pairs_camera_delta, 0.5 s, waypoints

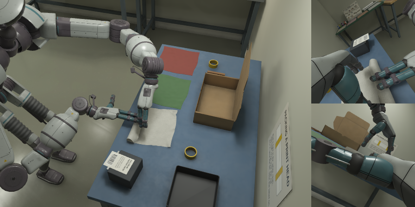R -171 117 1434, 55 63 55, 79 -18 -59, 119, tips 154 1 39, 37 177 120, 7 193 122. L -52 57 1314, 0 69 72, 16 -71 68, 105, tips 21 5 153, 30 -121 155, 6 -121 155. Base. Camera 1939, 0 -68 -74

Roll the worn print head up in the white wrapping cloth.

R: position x=+0 y=+2 z=+2 thumb thumb_x=+0 thumb_y=+0 thumb_z=-1 index index_x=+0 index_y=-1 index_z=+1 middle middle_x=+0 middle_y=+0 middle_z=+0 | L: position x=-10 y=+6 z=+4 rotation rx=+0.0 ry=+2.7 rz=+2.9 grip=-1 thumb thumb_x=+0 thumb_y=+0 thumb_z=+0 index index_x=+0 index_y=+0 index_z=+0 middle middle_x=+0 middle_y=+0 middle_z=+0 | base forward=+0 left=+0 turn_left=+0.0
